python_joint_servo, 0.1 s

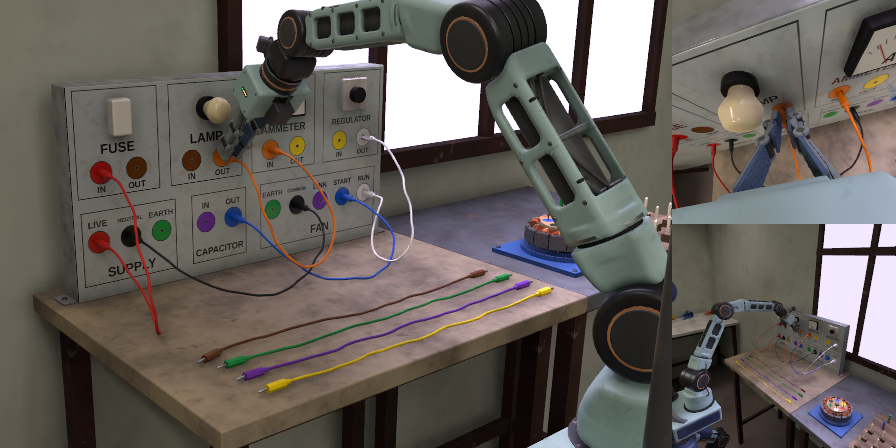R joints -22 30 -26 72 17 36 -4, 774 53 224, 71 0 -71, -1 -100 -1, 11. Torso joints 220. Base. Camera -421 831 504, 74 -62 -28, -64 -77 2
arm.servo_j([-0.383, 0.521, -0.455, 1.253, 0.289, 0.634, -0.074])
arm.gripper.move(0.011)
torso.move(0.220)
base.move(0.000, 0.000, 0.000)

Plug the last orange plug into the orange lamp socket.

arm.servo_j([-0.371, 0.545, -0.448, 1.222, 0.298, 0.628, -0.075])
arm.gripper.move(0.000)
